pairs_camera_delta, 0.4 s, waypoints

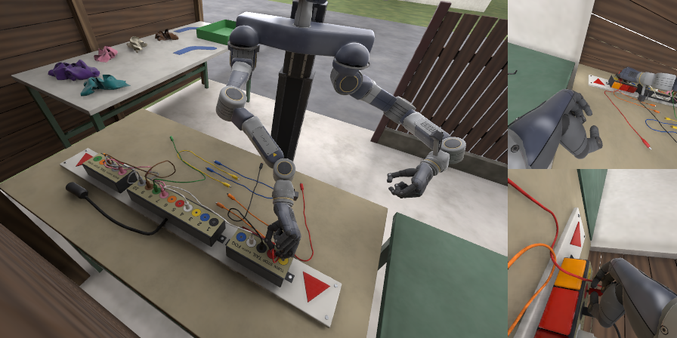R 51 236 654, -59 81 -1, 66 47 -58, 0, tips 12 37 106, 18 58 109, 6 45 63, -10 43 56, -22 42 51. L 444 56 786, -83 25 50, 22 -67 71, 11, tips 17 -28 106, 17 -66 108, 7 -44 74, -10 -40 66, -21 -39 60. Base. Camera 1482, 6 -72 -70

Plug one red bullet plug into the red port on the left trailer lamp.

R: position x=-4 y=+8 z=+8 rotation rx=+0.5 ry=+0.1 rz=+0.2 grip=-1 thumb thumb_x=+9 thumb_y=+27 thumb_z=-21 index index_x=+7 index_y=-29 index_z=-22 middle middle_x=+0 middle_y=-1 middle_z=+0 ring ring_x=-1 ring_y=+0 ring_z=+0 little little_x=+0 little_y=+0 little_z=+0 | L: position x=+0 y=+1 z=+0 rotation rx=+0.1 ry=+0.0 rz=+0.0 grip=+1 thumb thumb_x=+0 thumb_y=+0 thumb_z=+0 index index_x=+0 index_y=+0 index_z=+0 middle middle_x=+0 middle_y=+0 middle_z=+0 ring ring_x=+0 ring_y=+0 ring_z=+0 little little_x=+0 little_y=+0 little_z=+0 | base forward=+0 left=+0 turn_left=+0.0
